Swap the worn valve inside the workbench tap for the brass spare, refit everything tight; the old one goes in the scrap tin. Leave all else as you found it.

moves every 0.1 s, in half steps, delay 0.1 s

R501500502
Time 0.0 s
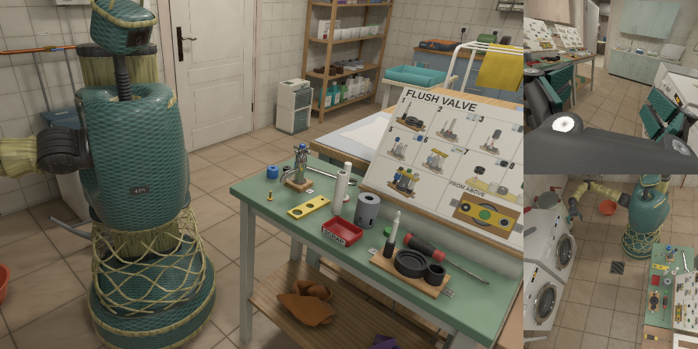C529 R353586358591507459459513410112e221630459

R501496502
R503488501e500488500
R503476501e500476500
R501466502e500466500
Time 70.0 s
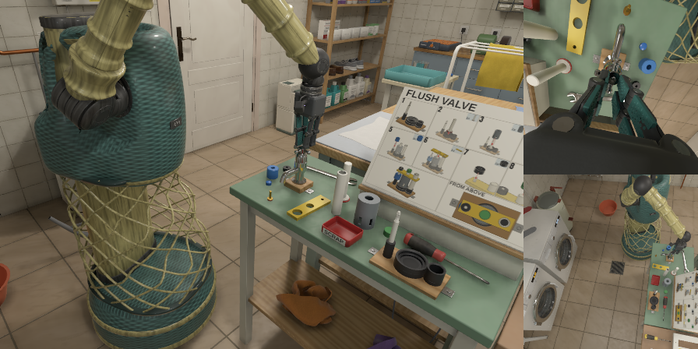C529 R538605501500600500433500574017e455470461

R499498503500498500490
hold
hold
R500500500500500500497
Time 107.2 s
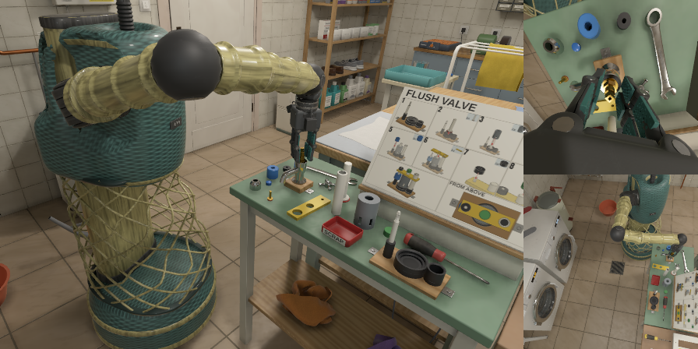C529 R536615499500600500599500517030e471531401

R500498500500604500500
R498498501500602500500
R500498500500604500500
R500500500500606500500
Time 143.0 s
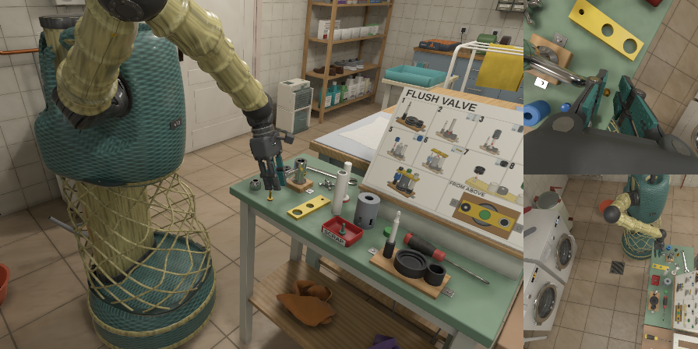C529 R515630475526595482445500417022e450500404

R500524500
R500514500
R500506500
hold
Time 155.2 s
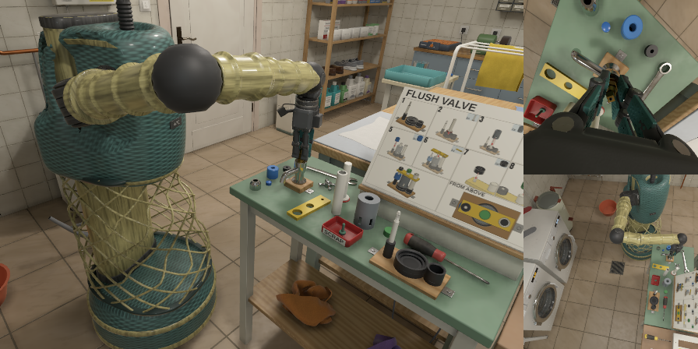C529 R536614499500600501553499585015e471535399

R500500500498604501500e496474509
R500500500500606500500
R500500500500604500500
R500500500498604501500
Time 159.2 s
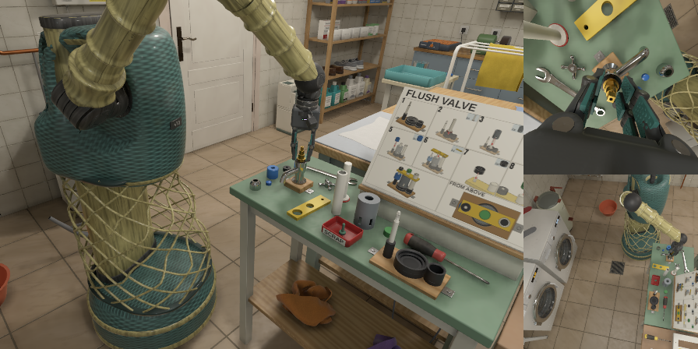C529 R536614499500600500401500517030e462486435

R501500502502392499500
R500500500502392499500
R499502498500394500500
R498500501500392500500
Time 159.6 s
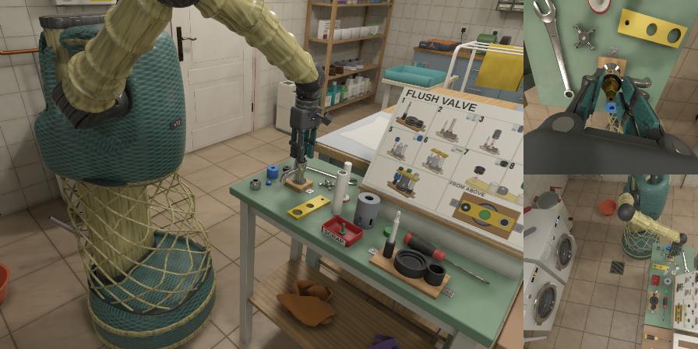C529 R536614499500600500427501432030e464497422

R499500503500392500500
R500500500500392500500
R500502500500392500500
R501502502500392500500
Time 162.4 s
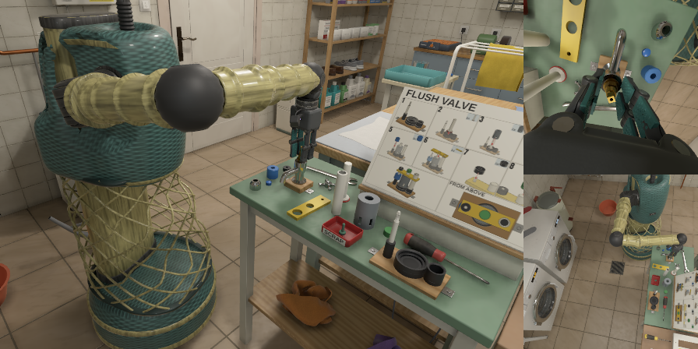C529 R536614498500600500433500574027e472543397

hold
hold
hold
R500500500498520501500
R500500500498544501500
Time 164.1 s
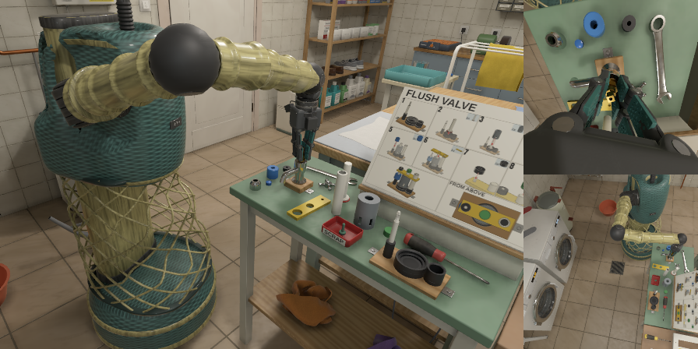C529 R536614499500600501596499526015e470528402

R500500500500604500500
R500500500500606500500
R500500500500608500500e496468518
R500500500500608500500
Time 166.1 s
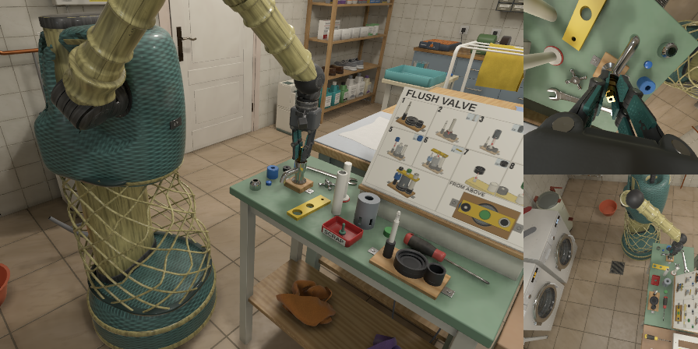C529 R536615499500600501417500556015e461481444

hold
R500500500500502500500
hold
R501500502500500500515
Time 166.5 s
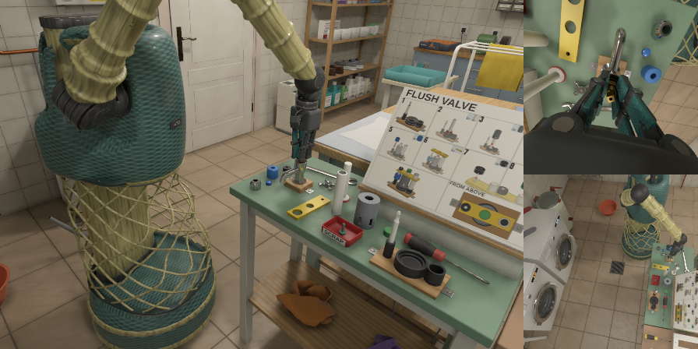C529 R536615499500600500433500575015e460477452

hold
R500500500
hold
R500500500500496500500
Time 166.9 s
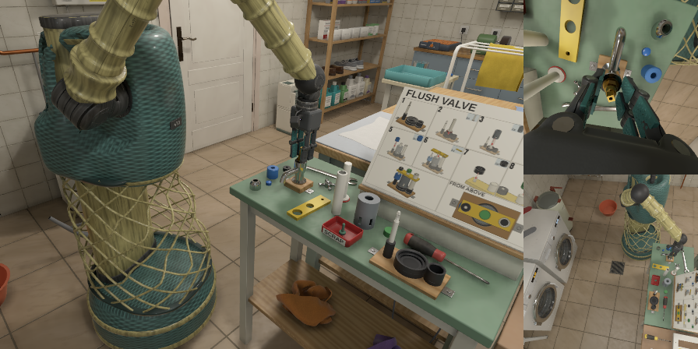C529 R536615499500600500434500575030e460477452

R500500500500482500500
R500500500500462500500
R498500501500432500500e506522454
R498500501500406500500
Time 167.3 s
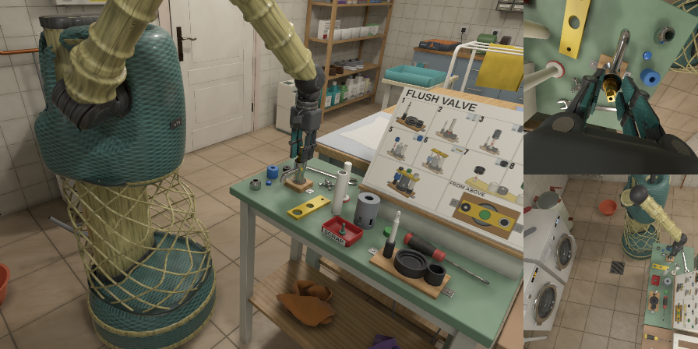C529 R536615499500600500423500564030e461478449

R500500500500394500500
R502500499502392499500
R500500500502392499500
R498500501500392500500
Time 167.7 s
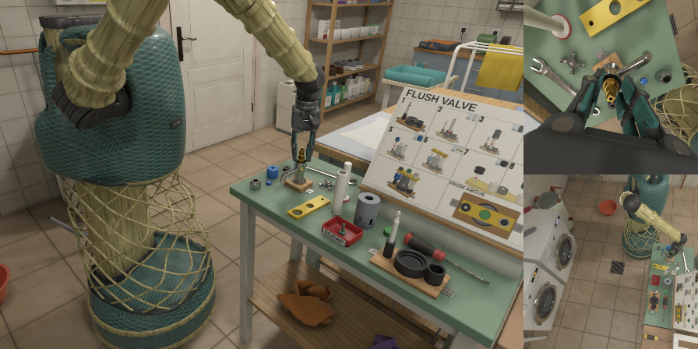C529 R536615499500600500400500494030e463488434

R501500502500394500500
R501500502500394500500
R500500500500392500500
R500502500500392500500
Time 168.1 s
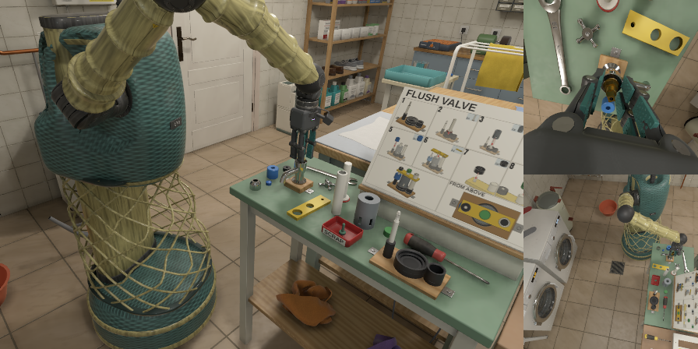C529 R536615499500600500435500424030e465499421

R500502500500392500500
R500500500500392500500
R498500501500392500500
R498500501500392500500
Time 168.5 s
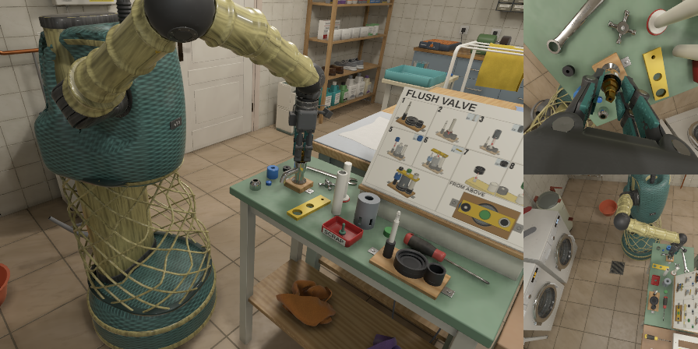C529 R536615499500600500511500401030e467510412

R500500500500392500500
R501500502501392502500
R501500502501394502500
R500502500500396500500
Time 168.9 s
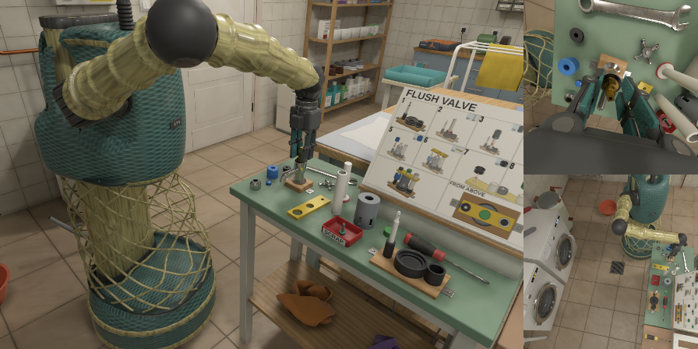C529 R536614499500600500580500440030e469519406

R500500500502398499500
R498500501500398500500
R500502500500398500500
R501500502500396500500
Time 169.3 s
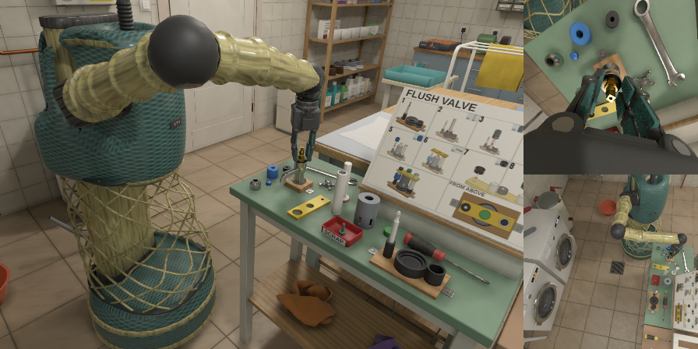C529 R536615499500600500599500513030e470527403

R500500500500396500500
R500500500500398500500
R498502501500398500500
R501500502500396500500
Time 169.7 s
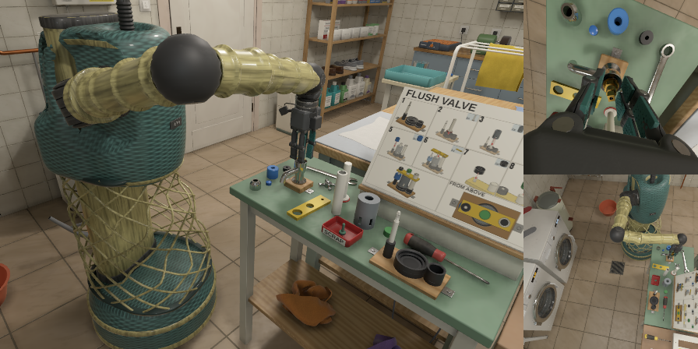C529 R536615498500600500562500579030e471534400

R501500502500396500500
R500500500500398500500e504532491
R500500500500398500500
R500500500500398500500
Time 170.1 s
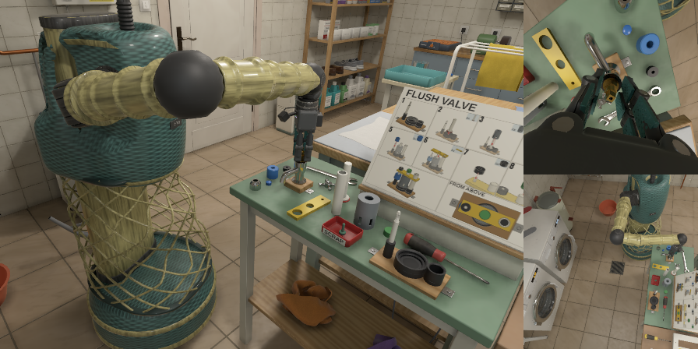C529 R536615499500600500489500599030e472540399

R500500500500410500500
R498500501500448500500
hold
hold
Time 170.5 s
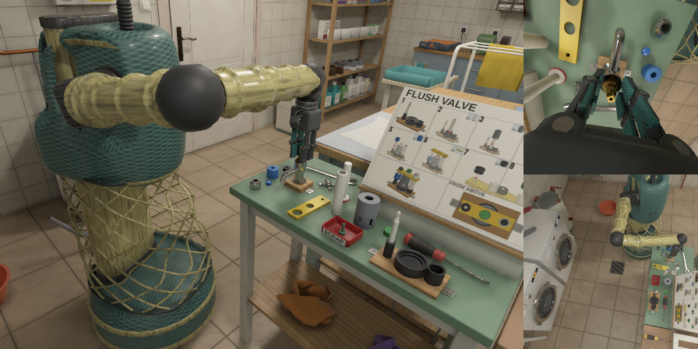C529 R536615499500600500435500576030e472544398

R501500502500500500470
hold
hold
hold
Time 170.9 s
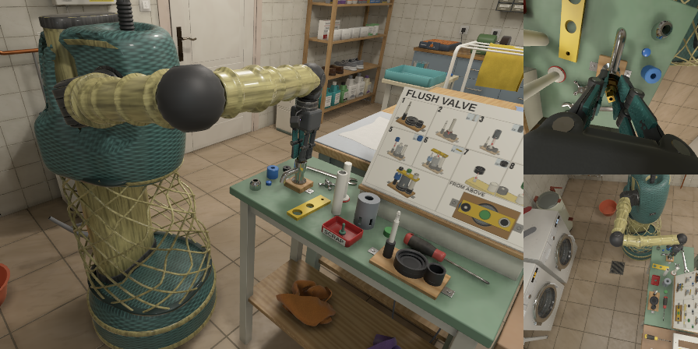C529 R536615499500600500433500574016e472544398

hold
hold
R500498500500520500500
R500498500499542498500
R500498500499570498500
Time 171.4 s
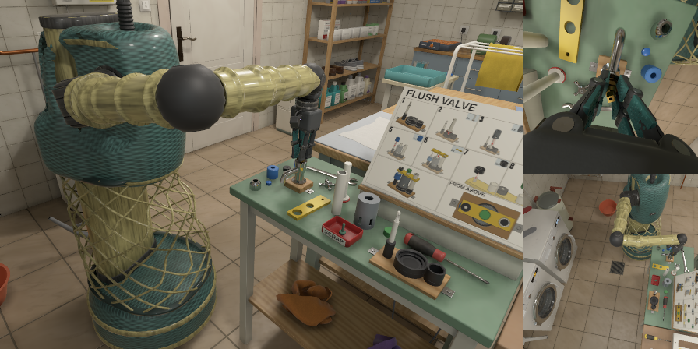C529 R536615499500600500437500578015e472543398

R500498500500592500500e497484504
R500498500500602500500
R500498500500602500500
R500498500500602500500
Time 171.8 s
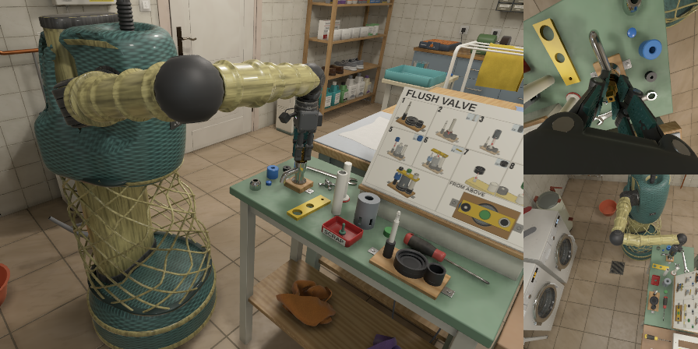C529 R536615499500600500495500600015e472539399

R500498500500604500500
R500498500500604500500
R500498500500602500500e498478510
R500498500500602500500
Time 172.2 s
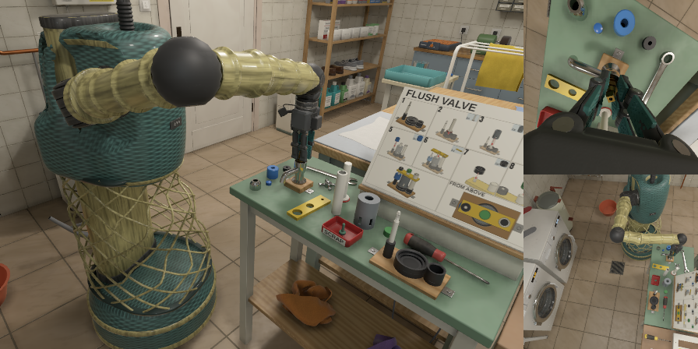C529 R536615499500600500559499581015e471533400

R500498500500602500500
R501498502498604501500
R501498502500604500500
R501498502500604500500
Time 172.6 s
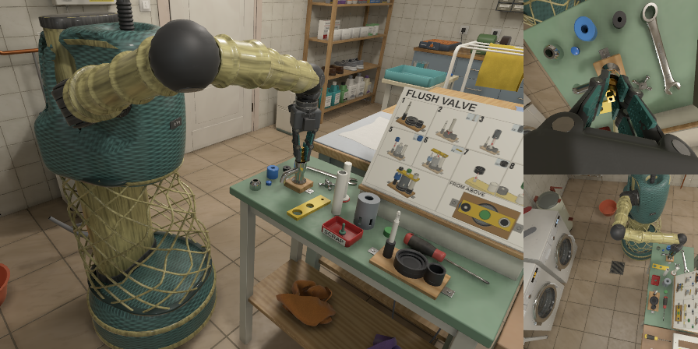C529 R536615499500600500600500507015e470527403

R500498500500606500500
R501498502500608500500
R501498502500608500500
R501498502500608500500
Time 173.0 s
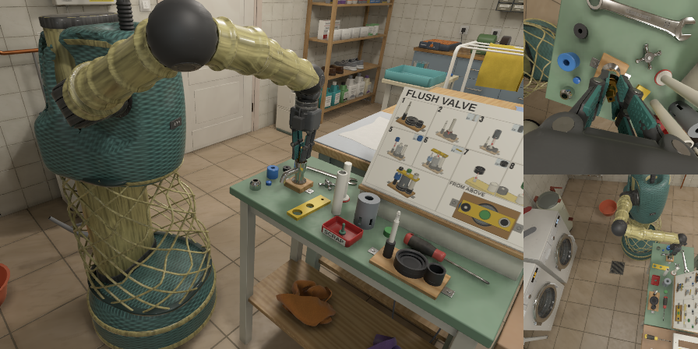C529 R536615499500600500575500433015e469518407

R501498502500608500500
R501500502500608500500
R501500502500608500500
R501500502500608500500
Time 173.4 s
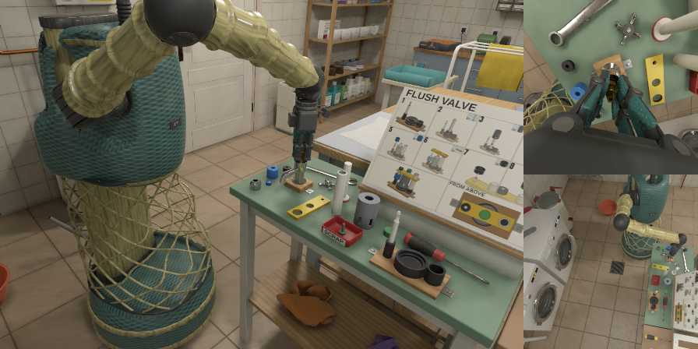C529 R536615499500600500503500400015e467509413

R501500502500608500500
R501500502500608500500
R501500502498608501500
R501500502498608501500
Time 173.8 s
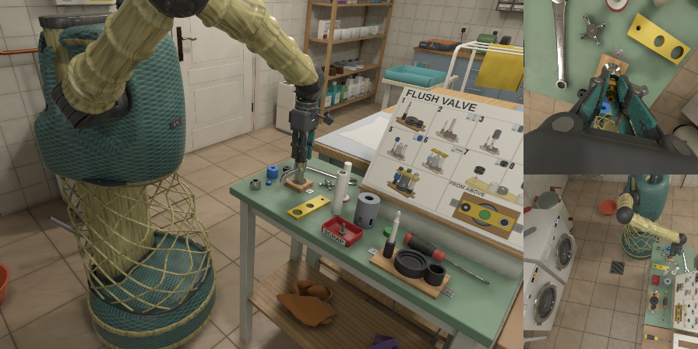C529 R536615499500600501429501429015e465498422

R501500502500608500500
R501500502500608500500
R501500502498608501500
R501500502498604501500
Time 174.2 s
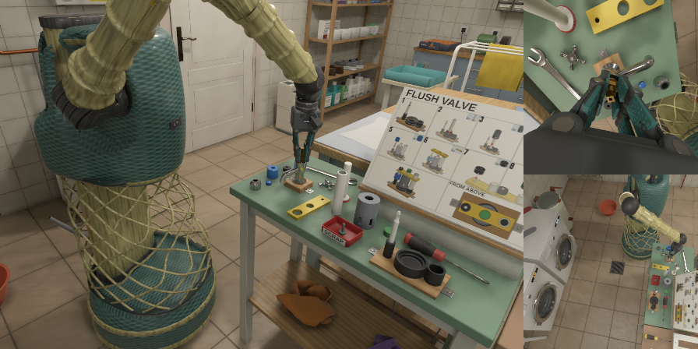C529 R536615499500600501400500503015e463487434

R501500502500596500500
R499500503500584500500e490460575
R501500502498554501500
hold
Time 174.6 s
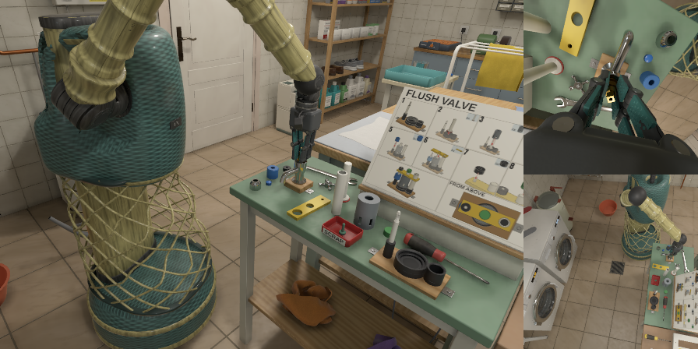C529 R536615499500600501427500568015e461478450

hold
R501498502500498500515
hold
hold
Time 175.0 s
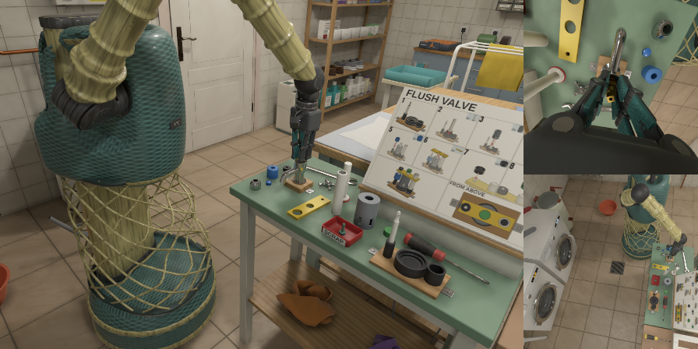C529 R536615499500600500433500575016e460477453

hold
R499500498500498500500
R499500498500482500500
R498500501500462500500
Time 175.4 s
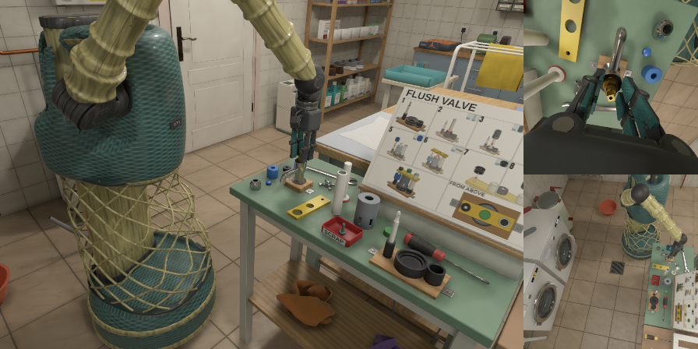C529 R536615499500600500433500574030e460477453

R498500501500432500500
R500500500500406500500
R500502500500394500500e510546425
R500502500500392500500
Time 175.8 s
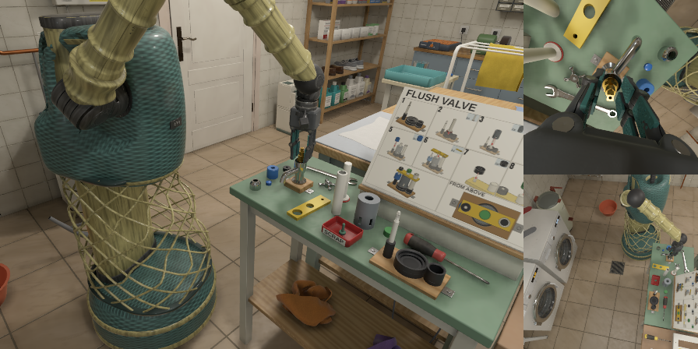C529 R536615499500600500406500534030e462482442

R500500500500392500500
R500500500500392500500
R500500500501394502500
R501500502501394502500
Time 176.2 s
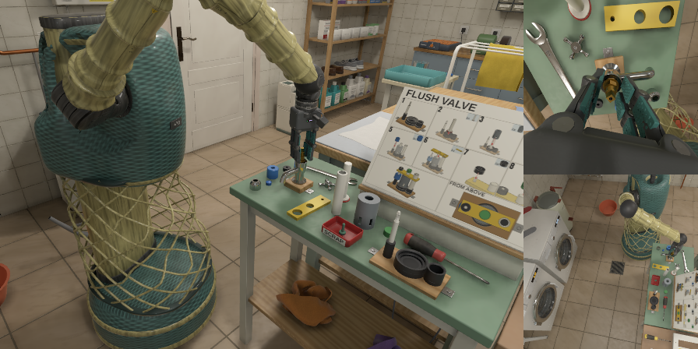C529 R536615499500600500411500455030e464493427

R501500502502392499500
R500502500502392499500
R499500498500392500500
R500500500500392500500
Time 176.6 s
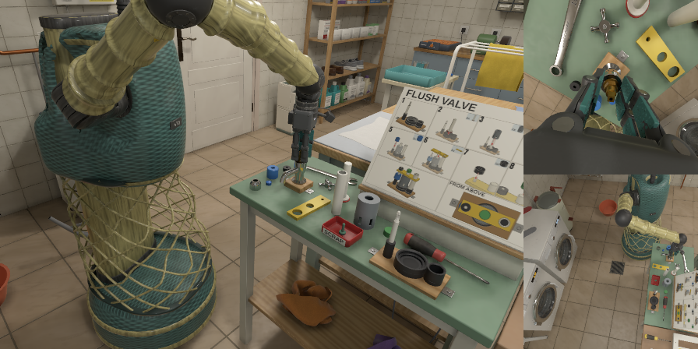C529 R536615499500600500471500404030e466505416

R499500503500392500500
R498502501500392500500
R500500500500392500500
R501500502500392500500
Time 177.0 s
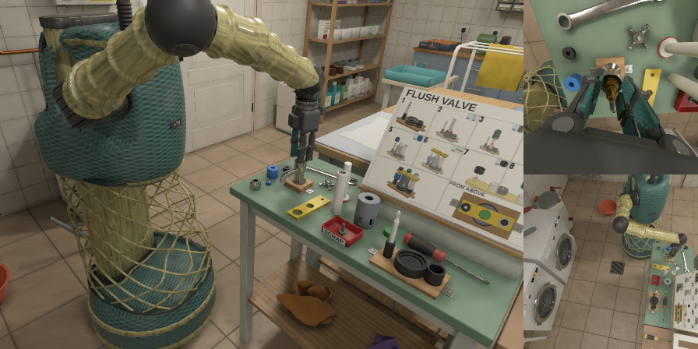C529 R536615499500600500550500413030e468515409

R501500502500394500500
R500502500500398500500
R500500500500398500500
R498500501500396500500
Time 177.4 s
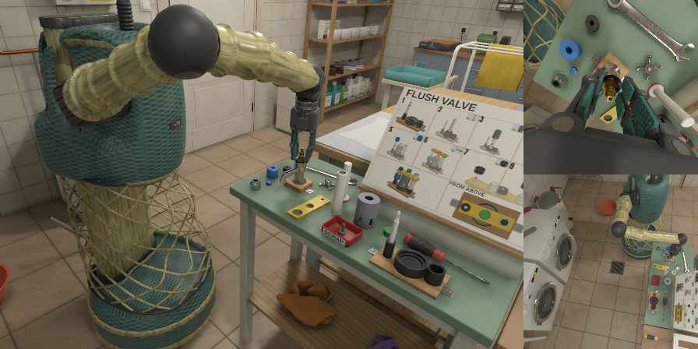C529 R536615499500600500597500475030e469524404

R498500501500396500500
R500500500500398500500
R500502500500398500500
R501500502500398500500
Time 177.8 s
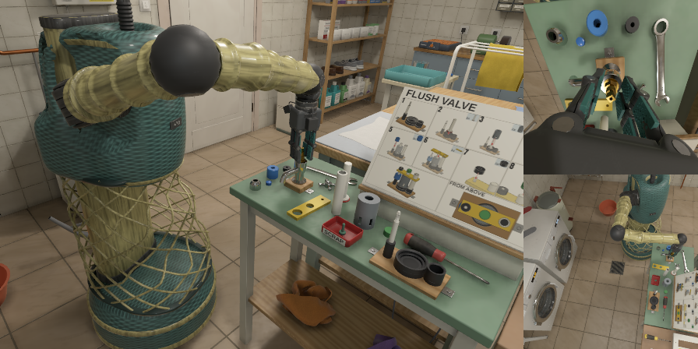C529 R536615499500600500587500550030e470530401

R501500502500396500500
R500500500500396500500
R500500500500398500500
R500500500500398500500e505530493
